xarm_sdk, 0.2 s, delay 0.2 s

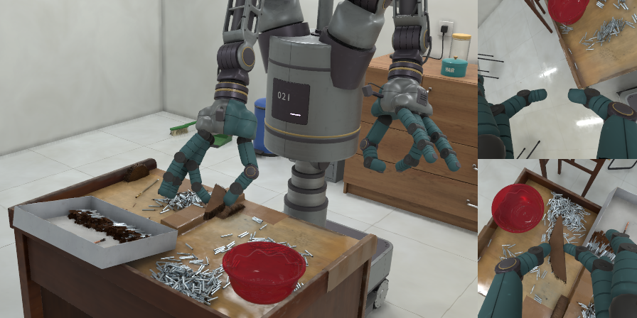R 806 224 162, 44 22 -87, 48 -88 2, 29, tips 0 -30 232, 37 125 232, 0 27 235, -37 125 232. L 522 537 225, 50 18 -85, -33 -86 -38, 45, tips 0 38 208, 37 -164 207, 0 -35 211, -37 -164 207. Camera 1824 1072 757, -74 -57 -35, -62 78 3
right.set_servo_cartesian([805.6, 224.3, 162.4, 178.6, -29.4, 29.2])
right.set_gripper_position(121)
right.move_thumb(0.0, -30.3, 232.1)
right.move_index(36.8, 124.6, 232.2)
right.move_middle(0.0, 26.8, 235.0)
right.move_ring(-36.8, 124.6, 232.2)
left.set_servo_cartesian([521.9, 536.5, 225.0, -156.0, -22.0, -30.6])
left.set_gripper_position(190)
left.move_thumb(0.0, 38.1, 207.7)
left.move_index(36.8, -163.7, 206.7)
left.move_middle(0.0, -35.2, 210.6)
left.move_ring(-36.8, -163.7, 206.7)

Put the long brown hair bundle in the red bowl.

right.set_servo_cartesian([821.7, 316.7, 163.7, 179.1, -30.8, 33.5])
right.set_gripper_position(60)
right.move_thumb(0.0, -23.7, 230.0)
right.move_index(36.9, 124.5, 232.2)
right.move_middle(0.0, 14.0, 230.8)
right.move_ring(-36.9, 124.5, 232.2)
left.set_servo_cartesian([521.9, 536.5, 224.9, -156.0, -22.1, -30.6])
left.set_gripper_position(191)
left.move_thumb(0.0, 38.6, 207.8)
left.move_index(36.9, -163.8, 206.6)
left.move_middle(0.0, -35.6, 210.2)
left.move_ring(-36.9, -163.8, 206.6)
